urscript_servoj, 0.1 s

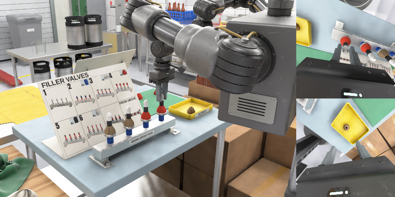R joints 121 52 -122 122 -74 12 112, 439 -359 210, 0 0 -100, 71 -71 0, 62. L joints 103 -15 -109 80 -71 17 -1, 474 -89 161, 0 0 -100, 10 99 0, 26. Torso joints 804. Base. Camera -142 911 615, 53 -77 -36, -83 -56 0
servoj([2.1054, 0.9002, -2.1326, 2.1379, -1.2940, 0.2036, 1.9570]) # right
rq_move(111) # right
servoj([1.8055, -0.2586, -1.8955, 1.3938, -1.2331, 0.2885, -0.0110]) # left
rq_move(196) # left
set_torso([0.804])
set_base([0.000, 0.000, 0.0000])

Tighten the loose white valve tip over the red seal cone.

servoj([2.1057, 0.9011, -2.1327, 2.1389, -1.2941, 0.2031, 1.9569]) # right
servoj([1.7988, -0.2590, -1.8826, 1.3862, -1.2496, 0.2842, 0.4866]) # left
set_base([0.000, 0.000, 0.0004])
